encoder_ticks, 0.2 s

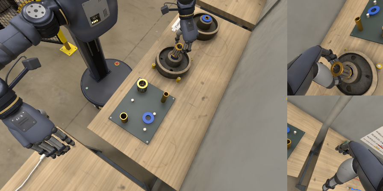R joints 76 84 -41 108 -95 90 -158, 463 -440 1112, 0 0 -100, 100 0 0, 96, tips 15 -12 123, 21 106 124, 4 106 125, -13 107 122, -28 104 102. L joints 78 51 -59 118 72 -90 42, 495 176 1002, -11 4 -99, -93 34 12, 36, tips 15 -21 124, 24 -72 126, 7 -72 126, -11 -43 56, -22 -42 50. Torso joints 628. Camera 689 -343 1581, -23 32 -92, 74 67 5
2910,3002,1587,3276,967,3071,249,96,15,-12,123,21,106,124,4,106,125,-13,107,122,-28,104,102,2931,2631,1372,3396,2866,1027,2521,36,15,-21,124,24,-72,126,7,-72,126,-11,-43,56,-22,-42,50,628

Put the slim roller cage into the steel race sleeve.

2909,3002,1587,3277,967,3071,249,96,15,-12,123,21,106,124,4,106,125,-13,107,122,-28,104,102,2928,2630,1370,3396,2863,1028,2522,22,17,-42,118,23,-61,123,6,-61,122,-10,-42,56,-22,-42,50,628
